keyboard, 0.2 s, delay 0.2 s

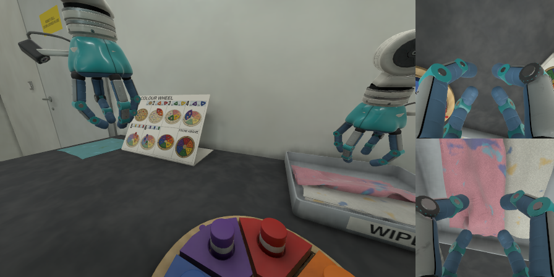R 367 128 317, 11 97 21, -93 18 -31, 49, tips 0 -31 123, 31 0 123, 0 31 123, -31 0 123. L -176 36 265, -4 99 16, -82 -12 56, 27, tips 0 20 123, 20 0 123, 0 -20 123, -20 0 123. Base. Camera 241, 0 27 96, 100 0 0

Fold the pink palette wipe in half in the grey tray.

R> a10 f11 w20 k4 j2 L> a1 x1
